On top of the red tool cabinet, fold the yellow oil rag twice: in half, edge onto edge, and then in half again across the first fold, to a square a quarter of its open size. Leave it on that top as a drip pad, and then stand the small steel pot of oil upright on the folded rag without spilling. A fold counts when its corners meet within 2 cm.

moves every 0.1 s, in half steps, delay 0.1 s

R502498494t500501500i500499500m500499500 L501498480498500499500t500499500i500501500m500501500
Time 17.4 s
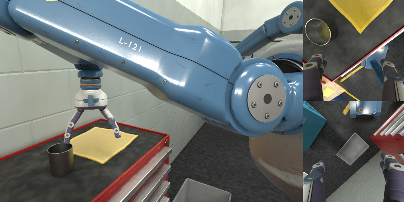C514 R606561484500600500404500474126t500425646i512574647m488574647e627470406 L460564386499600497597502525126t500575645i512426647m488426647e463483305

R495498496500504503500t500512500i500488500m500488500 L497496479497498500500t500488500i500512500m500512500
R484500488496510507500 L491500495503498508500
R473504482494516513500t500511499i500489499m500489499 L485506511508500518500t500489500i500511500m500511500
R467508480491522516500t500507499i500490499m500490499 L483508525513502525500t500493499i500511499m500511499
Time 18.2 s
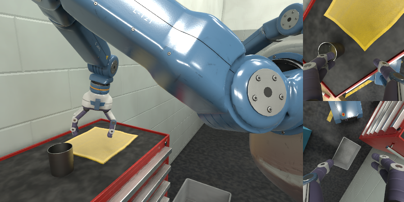C514 R594564479482598492402482498089t500444646i512550647m488550647e626472407 L455567400476597510595521523094t500557646i512446647m488446647e469471316

R456508475483526520500t500508500i500488500m500488500 L506516561527514515500t500497501i500508500m500508500
R457510476483526520500t500509500i500495500m500495500 L512518566529516509500t500498500i500502500m500502500
R458510475482524518500t500509500i500495500m500495500 L518518565529518503500
R457508476482524518500t500509500i500496500m500496500 L519518564530518499500t500489500i500507500m500507500
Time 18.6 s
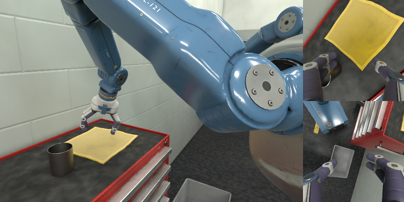C514 R584566475466593486407469520069t500453646i512539647m488539647e625474408 L456571416469590532595526518085t500553646i512451647m488451647e475466328

R457508476482524518500t500509500 L519516561529516494500t500500499i500499500m500499500
R457510473480524517500t500502500i500495500m500495500 L517516560530516489500t500495500i500504500m500504500
R458508475479522516500t500510498i500490498m500490498 L515514553527518487500t500503500i500496500m500496500
R460508476479520516500t500504500i500497500m500497500 L511512549523518485500t500502500
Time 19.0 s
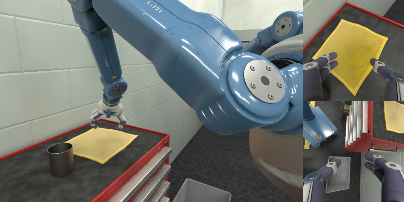C514 R574568471452585480417463541056t500461646i512534647m488534647e624477409 L461574432479582553598518511078t500549646i512453647m488453647e477467337

R461508477480520514500t500502500i500503500m500503500 L498508551521516484500
R459508478479520516500 L491512547514520483500
R457508476476520516500e487578531 L489518538506524484500e514550588
R457510476474520515500 L483524523492526488500
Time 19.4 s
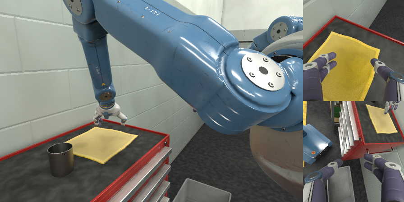C514 R565570467440576475428463559053t500464645i512534646m488534646e622480411 L461576445497576565600506497083t500551646i512450647m488450647e476472345

R457510473474518515500 L480530504480524493500
R456506475473518516500 L481522497474522499500
R457510473471518515500 L488524490473518503500
R458510472470516514500 L492522488471516506500
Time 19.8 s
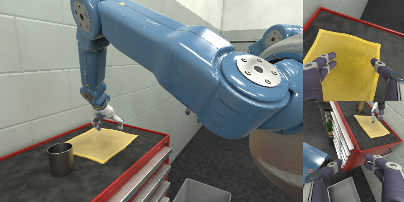C514 R555573463429564470441470575054t500464645i512535646m488535646e619486412 L458583447511585552598500479084t500551646i512450647m488450647e478479354

R458510472470514514500 L493520486469512508500
R458510472470514514500 L495518488470510511500
R464510474474512512500 L498516487471510512500
R473506477479510509500 L503514487471510512500
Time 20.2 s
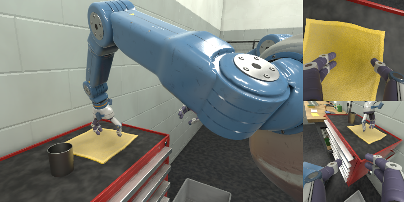C514 R545575459420550466452482586054t500464645i512535646m488535646e615494414 L457588445510595531595500469084t500551646i512450647m488450647e483483363

R483504480485506505500 L508512488471510512500
L510510488473510513500
L512510486474508515500
L512508486478506510500
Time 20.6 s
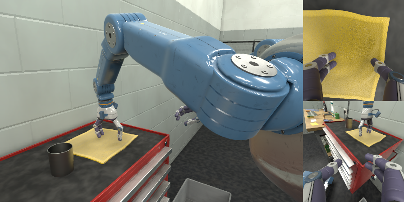C514 R542576458418544465455488589054t500464645i512535646m488535646e614497414 L459591444503599510592501461084t500551646i512450647m488450647e490488372

L512506486484504507500
L507506485
hold
hold
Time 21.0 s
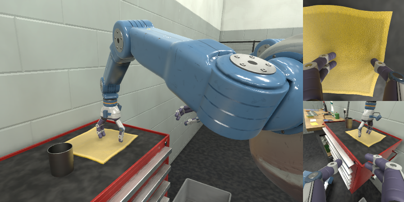C514 R542575458417544465456488589054t500464645i512535646m488535646e614497414 L460592444498600501591502459084t500551646i512450647m488450647e494491376

hold
hold
hold
R503500487 L506502481
hold
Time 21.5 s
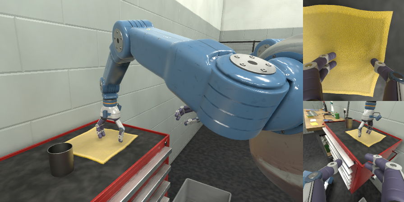C514 R542575458418544465456488589054t500464645i512535646m488535646e614497414 L460592444498600501591502459084t500551646i512450647m488450647e494491376

R502498486
hold
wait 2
L505504485
L505506485
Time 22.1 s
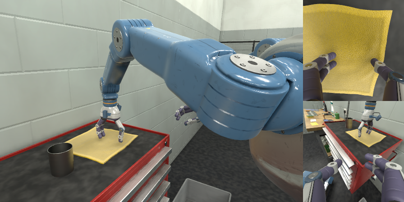C514 R542575457418544465456488589054t500464645i512535646m488535646e613497414 L460592443498600501591502459084t500551646i512450647m488450647e494490376

L506508484
L506508484
L505508485
L505506485
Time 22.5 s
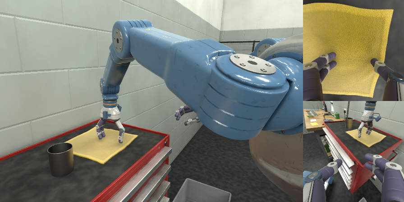C514 R542575457418544465456488589054t500464645i512535646m488535646e613497414 L460593443498600501591502459084t500551646i512450647m488450647e494491376

L506506484
L504508483
hold
hold
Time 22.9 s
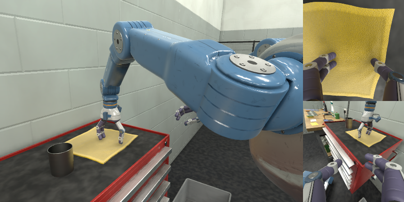C514 R542575457418544465456488589054t500464645i512535646m488535646e613497414 L460594443498600501591502459084t500551646i512450647m488450647e494491376

L505502485
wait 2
L505504485
L505506485
L506508484
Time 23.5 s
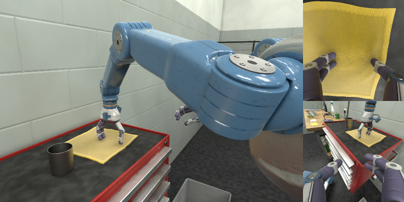C514 R542575457418544465456488589054t500464645i512535646m488535646e613497414 L460595443498600501591502459084t500551646i512450647m488450647e493492376

L506508484
L504508483
L504508483
hold
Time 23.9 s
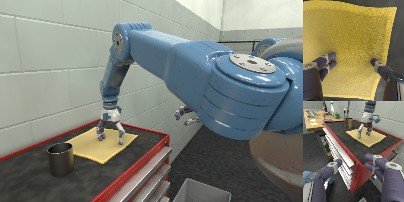C514 R542575457418544465456488589054t500464645i512535646m488535646e613497414 L460595443499600501591502459084t500551646i512450647m488450647e493492376

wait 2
L503506487t500501500
L516504487499500502500
R503500490 L532502488502504501500t500502500i500501500m500501500
R503500490 L544502485502506501500
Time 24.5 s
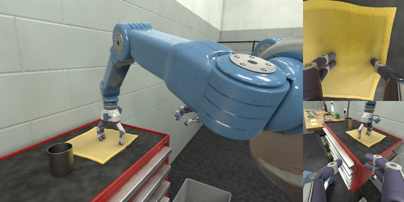C514 R542575457418544465456488589054t500464645i512535646m488535646e614497414 L461595443499600501591501459083t500550645i512449647m488449647e494492376

L553502485500506503500
L556502484499506502500
L556504484500506500500t500502500
L550502488502506501500
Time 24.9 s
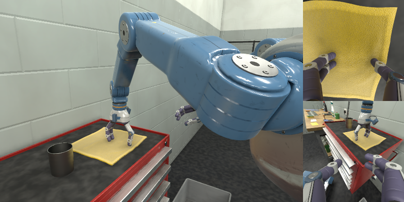C514 R542575457418544465456488589054t500464645i512535646m488535646e614497414 L472595441499600501589502454084t500551645i512450647m488450647e498485376

L542502488t500502500
L525502490500502500500
hold
L502504494
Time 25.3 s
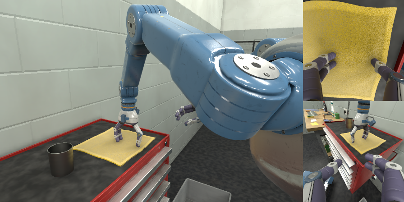C514 R542575457418544465456488589054t500464645i512535646m488535646e614497414 L480595440499600502587502451084t500551645i512450647m488450647e503481377

hold
L502500494
R499502489 L507486495500500503500
R492506488 L515466497t500497500i500504500m500504500
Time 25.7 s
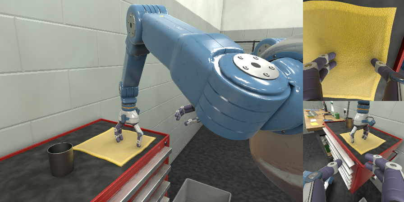C514 R542575457418544465456488589054t500464645i512535646m488535646e614497414 L480595440499600502587502451084t500551645i512450647m488450647e503481377

R485508484 L533456499502498504500t500488500i500512500m500512500
R483508480 L550460500503494505500t500488500i500512500m500512500
R483510480 L564472502502494507500t500490500i500512500m500512500
R483510483 L568486503502494507500t500495500i500512500m500512500
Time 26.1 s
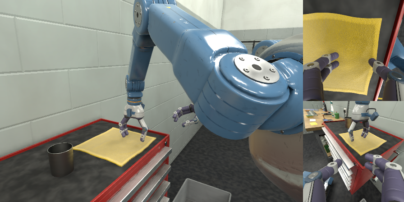C514 R538577456418544465455488589054t500464645i512535646m488535646e612499414 L487588440496600503588505453067t500543645i512459647m488459647e509474376

R486508485497500500500 L563496504503496505500t500491500i500512500m500512500
R489506485 L553500503502496504500t500489500i500512500m500512500
R495506485 L531500500t500488500i500510500m500510500
L513498498t500489500i500505500m500505500
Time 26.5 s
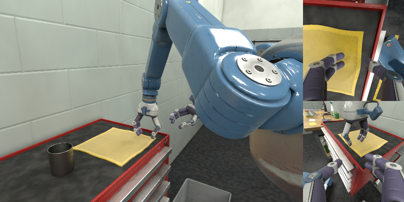C514 R535579455418544464455488589054t500464645i512535646m488535646e609501413 L500587442491600504589510456044t500534645i512472647m488472647e522471378

Lt500495500i500504500m500504500
Li500501500m500501500
L501498496t500493498i500507498m500507498
Lt500498500i500501500m500501500
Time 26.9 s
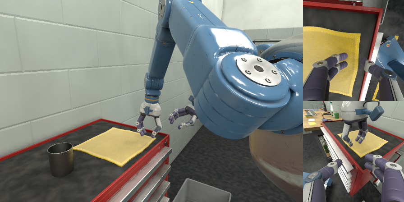C514 R534579455418544464455488589054t500464645i512535646m488535646e609502413 L501587442491600504590510456029t500524645i512478647m488478647e523471378

Lt500494499i500504499m500504499
L503496497t500501501i500498501m500498501
hold
hold
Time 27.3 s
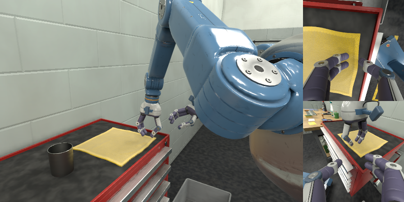C514 R534579455417544464455488589054t500464645i512535646m488535646e609502413 L501587442491600504590509456021t500520645i512481646m488481646e523471378

hold
L501516496
L500534494
L498542496
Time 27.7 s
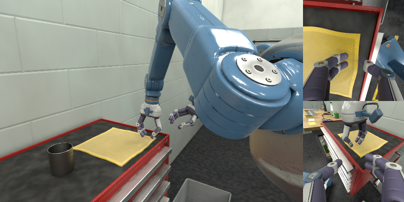C514 R534579455417544465455488589054t500464645i512535646m488535646e609502413 L501589442491600504590509456025t500522645i512479647m488480647e523472378

L498538496
L501522496
hold
hold
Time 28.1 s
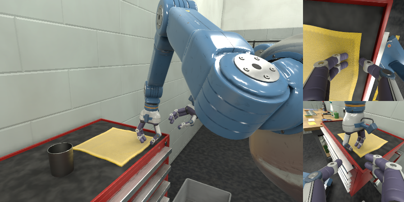C514 R534579455417544465455488589054t500464645i512535646m488535646e609502413 L501595442491600504589509456024t500521645i512479647m488480647e522476381

hold
Lt500502501
L501502496
Lt500503501
hold
L501504496
hold
Lt500504501
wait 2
Lt500497501i500505500m500505500
hold
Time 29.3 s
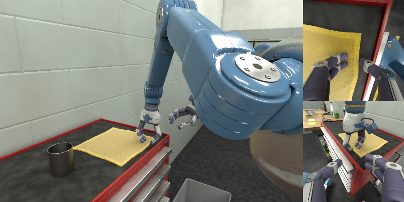C514 R534579455418544464455488589054t500464645i512535646m488535646e609502413 L501595442491600504590509456024t500521645i512479647m488479647e522477381

Lt500496501i500505500m500505500
L500504497t500495500i500506500m500506500
Lt500494500i500506500m500505500
Lt500494500i500506500m500506500
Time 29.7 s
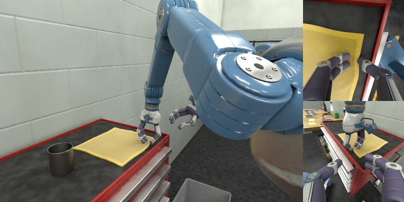C514 R534579455417544465455488589054t500464645i512535646m488535646e609502413 L501595442492600504590509456015t500517646i512485647m488485647e522477381

Lt500495500i500506500m500506500
Lt500495500i500506500m500506500
Lt500494500i500506500m500506500
Li500507499m500506499
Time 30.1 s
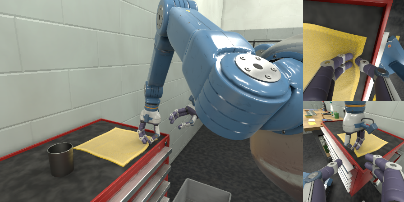C514 R534579455417544464455488589054t500464645i512535646m488535646e609502413 L501595442491600504589510456003t500511646i512491647m488491647e522477381

Lt500494499i500507499m500507499
Lt500495499i500508499m500507499
Lt500497499i500503499m500502499
Lt500486494i500511495m500510495
Lt500476487i500519490m500518490
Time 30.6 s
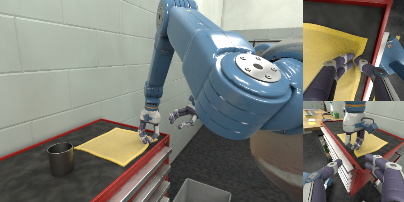C514 R534579455418544464455488589054t500464645i512535646m488535646e609502413 L501595442491600504589510456000t500510647i512493648m488494647e522476381

Lt500470481i500525486m500523487
Lt500471482
Li500524487
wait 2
R499502483 L501496496501508496500
R493502484 L500490494501516493500
R487502481 L497482495501524490500
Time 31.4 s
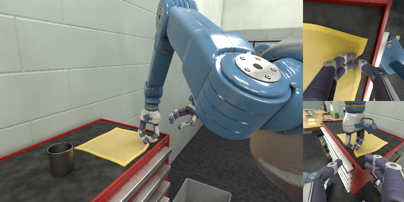C514 R534579455417544464455488589054t500464645i512535646m488535646e609502413 L501595442492600505589509455000t500508646i512494647m488496646e521476381

R486502480 L495474496502528489500
R485502477 L495472496503530487500
R487502475 L495474496503532487500
R485502477 L495474496505532488500
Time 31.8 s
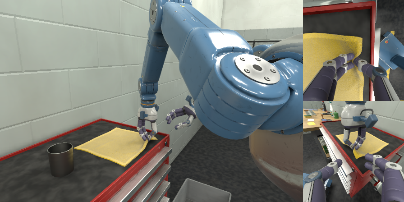C514 R530579454418544464455488589054t500464645i512535646m488535646e607502412 L500591442501600507579503438000t500508646i512494647m488496646e517474378

R487502478 L497474497506530490500
R487504478 L497474497506530490500
R488504477 L495474496506528490500m500521489
R491502477 L497478495506524490500
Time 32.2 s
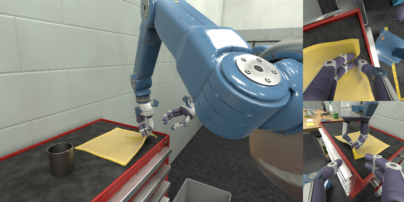C514 R526579453418544464455488589054t500464645i512535646m488535646e605503411 L500586442512599509562500422000t500508646i512494647m488496646e511471375

R494502479 L498484496505518494500
L498490496503510497500
R506504481496500499500
R507504482
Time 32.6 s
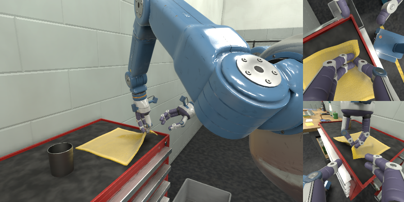C514 R523579452418544465455488589054t500464645i512535646m488535646e603504410 L499583442518598510551500414000t500508646i512494647m488497646e508470373

hold
hold
hold
L501498496
R507502482497500500500 L500496497500494500500
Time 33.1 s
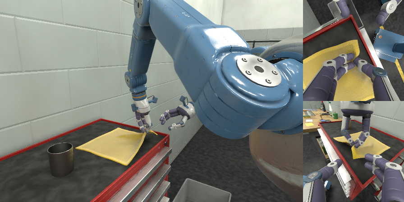C514 R523579452417544465455488589054t500464645i512535646m488535646e603504410 L499583442518598510551499414000t500508646i512494647m488497646e508471373

R503498484502500501500 L494490500500484500500
R499492486506498502500 L490484502499476502500
R498490487507498504500 L487480502499472502500
R498490487506498505500 L486478504499468502500
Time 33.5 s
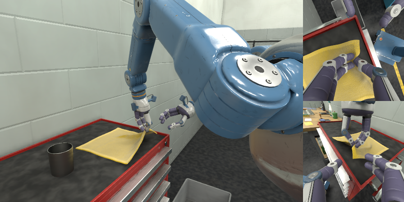C514 R522578453417544466455484588054t500464645i512535646m488535646e603503410 L498581443517598511559499420000t500508646i512494647m488497646e508470372

R498490487506498505500 L486478504502468501500
R496490489507498504500 L486480504502468501500
R496488489507498504500 L486480504500468500500
R496490489507500504500 L486478504500468500500
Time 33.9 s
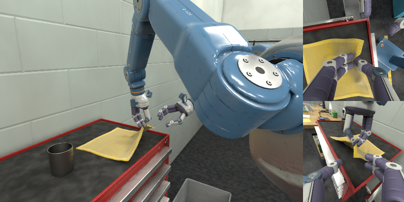C514 R520575454416543468455476586054t500464645i512535646m488535646e602502409 L495577445513598515577500436000t500508646i512494647m488496646e508468370

R498492487507500504500 L486478504500468500500
R499492486506498505500 L487482502502470501500
R500492487505498504500 L490484502502474501500
R502496486502500501500 L493488499500482500500
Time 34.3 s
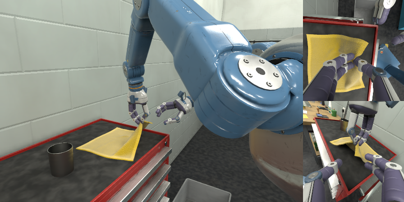C514 R518572456414542471456468584054t500464645i512535646m488535646e602501409 L492573447510598518589500455000t500508646i512494647m488496646e507466369

R504502483500500500500
hold
hold
R507504482
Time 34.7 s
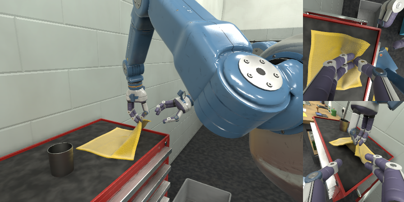C514 R517571456414542472456465583054t500464645i512535646m488535646e601500408 L491572448508598518592499462000t500508646i512494647m488496646e507466368

hold
Rt500502500i500498500m500498500
R500512482503496503500t500505500i500495500m500495500
R489520480516492509500
R481526476525492511500t500504500i500495500m500495500
R477530475528490513500t500504500
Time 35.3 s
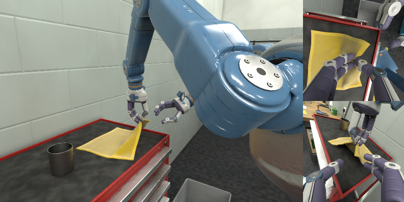C514 R515572456413541472455458579047t500468645i512532646m488532646e601503409 L491572447508598518592499462000t500508646i512494647m488496646e507466368

R469526471528490513500t500501500i500499500m500499500
R464522469526492512500i500499500m500499500
R461514466522492511500
R465508467515494507500
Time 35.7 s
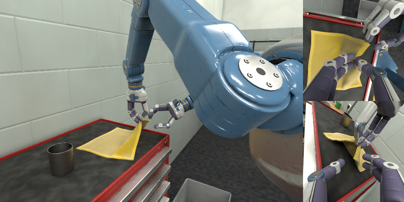C514 R507577455411538475455437564042t500470645i512529646m488529646e598510407 L491572448508598518592499462000t500508646i512494647m488496646e508466368

R481504470507496504500
R501502472
hold
R515502473t500502500i500498500m500498500
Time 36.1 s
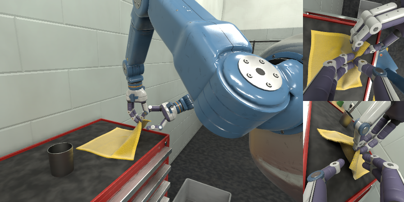C514 R500577454410537475456430556042t500470645i512529646m488529646e595516406 L491572448508598518592499462000t500508646i512494647m488496646e508466368

Rt500505500i500496500m500496500
Ri500496500m500496500
Rt500505500i500496500m500496500
Rt500505500i500496500m500496500
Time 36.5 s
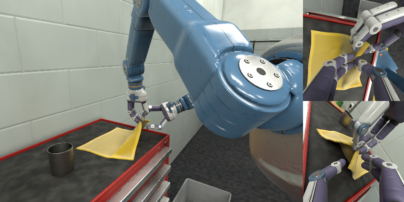C514 R499577454410537476456430556036t500473645i512526646m488526646e595516406 L491572448508598518592499462000t500508646i512494647m488496646e507466368

Rt500505500i500496500m500496500
Rt500505500i500496500m500496500
Rt500505500i500496500m500496500
Rt500505500i500496500m500496500
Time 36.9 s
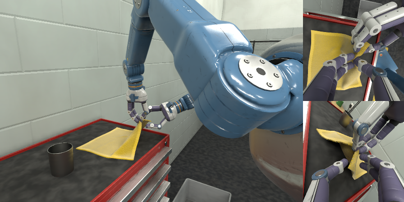C514 R500577454410537476456430556026t500479645i512522646m488522646e595516406 L491572448508598518592499462000t500508646i512494647m488496646e507466368

Rt500505500i500496500m500496500
Rt500505500i500496500m500496500
Rt500505500i500496500m500496500
Rt500505500i500496500m500496500
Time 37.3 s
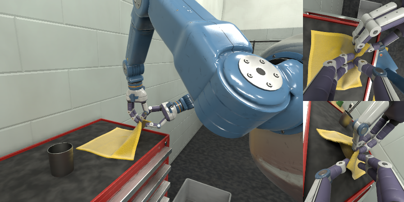C514 R500577454410537476456430556015t500485645i512517646m488517646e595516406 L491572448508598518592499462000t500508646i512494647m488496646e507466368

Rt500505500i500501500m500501500
Rt500505500
Rt500505500
Rt500505500
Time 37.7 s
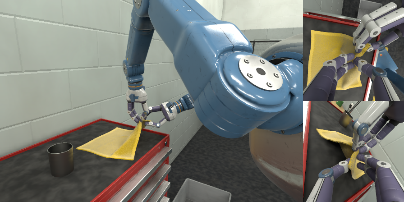C514 R500577454410537476456430556008t500491645i512516646m488516646e595516406 L491572448508598518592499462000t500508646i512494647m488496646e507466368

Rt500505500
Rt500505500
Rt500506497i500495499m500495499
Rt500515491i500486495m500486495
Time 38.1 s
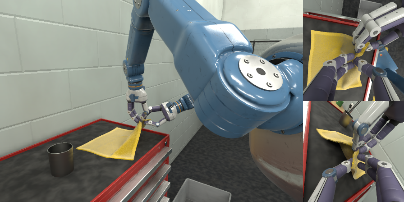C514 R500577454410537476456430556003t500497645i512517646m488517646e595516406 L491572448508598518592499462000t500508646i512494647m488496646e507466368

Rt500522484i500479491m500479491
Rt500522485i500480491m500480491
Rt500521486i500481492m500481492
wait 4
R516504472
R516502472
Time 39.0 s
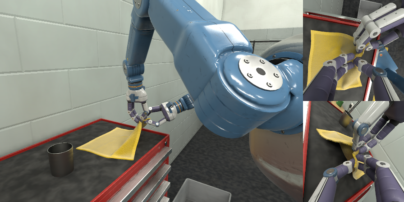C514 R499577454410537476456430556000t500500643i512513645m488513645e595516406 L491572448508598518592499462000t500508646i512494647m488496646e508466368

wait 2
R516506472
Lt500472483
Lt500477486i500518490m500516491
Lt500494495i500503496m500501497
Lt500510499i500488499m500486500
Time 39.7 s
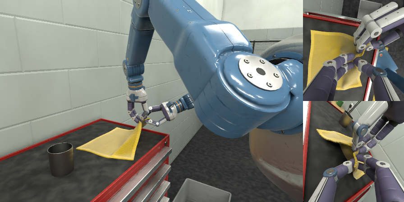C514 R500577454410537476456430556000t500500643i512513645m488513645e595515406 L491572448508598518592499462000t500508646i512494647m488496646e507466368

Lt500514500i500485500m500483501
Lt500516501i500484500m500482501
Lt500509501i500491501m500491501
Lt500503500i500497500m500497500
